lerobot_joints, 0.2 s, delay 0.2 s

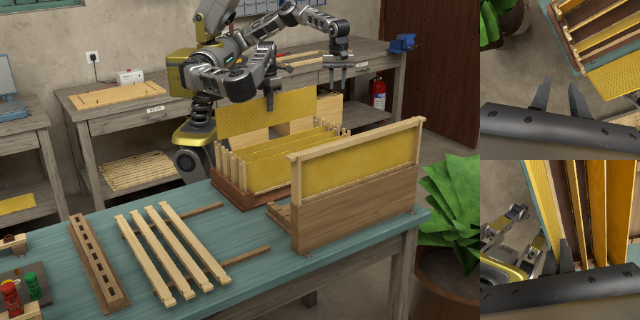R joints 93 43 -78 133 -79 99 46, 296 -128 258, 1 -1 -100, 71 -70 1, 3. L joints 119 3 -121 61 -50 82 142, 525 24 301, 0 1 -100, -100 -9 0, 30. Torso joints 450. Base. Camera 682 -1690 801, -28 86 -42, 96 28 -6
{"right_j1.pos": 93.1, "right_j2.pos": 43.2, "right_j3.pos": -78.4, "right_j4.pos": 133.2, "right_j5.pos": -79.4, "right_j6.pos": 98.7, "right_j7.pos": 45.8, "right_grip.pos": 2, "left_j1.pos": 118.8, "left_j2.pos": 2.9, "left_j3.pos": -121.5, "left_j4.pos": 60.6, "left_j5.pos": -50.3, "left_j6.pos": 82.1, "left_j7.pos": 141.6, "left_grip.pos": 28, "t1.pos": 450.2, "forward.pos": 0.0, "left.pos": 0.0, "turn_left.pos": 0.0}

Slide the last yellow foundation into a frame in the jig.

{"right_j1.pos": 90.7, "right_j2.pos": 43.5, "right_j3.pos": -80.0, "right_j4.pos": 133.6, "right_j5.pos": -82.3, "right_j6.pos": 97.2, "right_j7.pos": 45.8, "right_grip.pos": 0, "left_j1.pos": 118.9, "left_j2.pos": 3.0, "left_j3.pos": -121.5, "left_j4.pos": 60.6, "left_j5.pos": -50.3, "left_j6.pos": 82.1, "left_j7.pos": 141.6, "left_grip.pos": 28, "t1.pos": 450.2, "forward.pos": 0.0, "left.pos": -0.1, "turn_left.pos": 0.0}
